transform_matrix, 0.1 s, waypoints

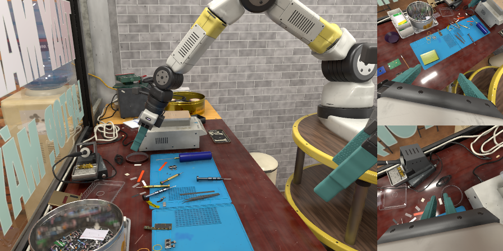R 770 -236 824, 44 -10 -89, -21 -98 0, 22. L 434 326 996, 35 -35 -87, -71 -71 0, 110. Camera 717 689 1221, -13 -93 -34, -99 14 -1
right matrix: 0.871 -0.208 0.444 0.770 -0.184 -0.978 -0.098 -0.236 0.455 0.004 -0.891 0.824; gripper: 0.022
left matrix: 0.613 -0.706 0.354 0.434 -0.612 -0.708 -0.352 0.326 0.499 -0.001 -0.867 0.996; gripper: 0.110

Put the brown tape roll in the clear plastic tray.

right matrix: 0.870 -0.206 0.447 0.771 -0.182 -0.978 -0.097 -0.235 0.457 0.003 -0.889 0.821
left matrix: 0.613 -0.707 0.353 0.433 -0.612 -0.708 -0.352 0.326 0.499 0.000 -0.867 0.996
